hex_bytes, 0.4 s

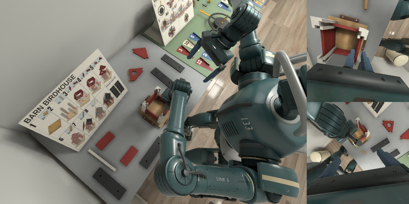R 227 470 344, -31 94 -16, -46 0 89, 110. L 150 685 250, 0 100 0, 80 0 -60, 20. Base. Camera 819, 9 92 37, 99 -10 0

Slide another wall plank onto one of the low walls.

8008008008008008000108018037D4800800800CF8800800800
